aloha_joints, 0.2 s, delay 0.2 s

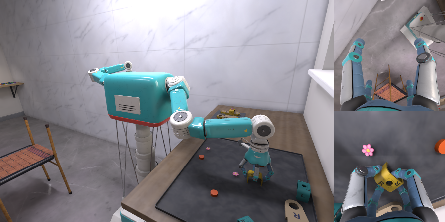R joints -62 31 76 84 69 -97 8, -211 -707 28, 0 0 -100, 10 -100 0, 46, tips 0 -29 123, 11 0 117, 0 30 123, -12 0 118. L joints 46 89 -25 126 -77 101 -39, 340 377 187, 0 0 -100, 0 -100 0, 126, tips 0 73 123, 73 0 123, 0 -73 123, -73 0 123. Torso joints 406. Base. Camera -852 -707 509, 81 48 -33, 50 -87 -5
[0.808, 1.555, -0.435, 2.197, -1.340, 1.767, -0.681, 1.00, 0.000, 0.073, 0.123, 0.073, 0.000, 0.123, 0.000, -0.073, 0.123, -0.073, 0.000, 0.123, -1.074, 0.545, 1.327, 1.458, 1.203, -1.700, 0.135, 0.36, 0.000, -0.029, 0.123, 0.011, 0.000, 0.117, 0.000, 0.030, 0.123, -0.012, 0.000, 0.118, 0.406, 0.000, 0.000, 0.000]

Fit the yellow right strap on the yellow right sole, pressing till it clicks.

[0.809, 1.554, -0.435, 2.197, -1.340, 1.768, -0.681, 1.00, 0.000, 0.073, 0.123, 0.073, 0.000, 0.123, 0.000, -0.073, 0.123, -0.073, 0.000, 0.123, -1.132, 0.583, 1.396, 1.602, 1.290, -1.807, 0.206, 0.25, 0.000, -0.009, 0.115, 0.007, 0.000, 0.115, 0.000, 0.003, 0.112, -0.007, 0.000, 0.115, 0.406, 0.000, 0.000, 0.000]
